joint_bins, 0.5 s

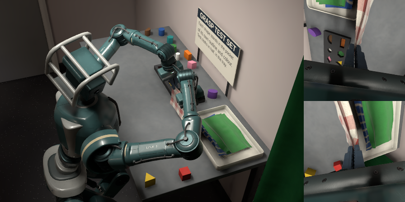R joints 110 29 -84 98 96 -98 -19, 472 -90 208, 24 1 -97, 97 -3 23, 3. L joints 118 32 -95 100 102 -90 -23, 469 106 206, 24 -1 -97, -97 1 -24, 4. Torso joints 267. Base. Camera -93 -1075 1247, 27 71 -66, 94 -35 0

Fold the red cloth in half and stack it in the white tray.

125 143 119 108 95 151 91 11 119 91 123 82 95 148 120 15 128 128 128 128
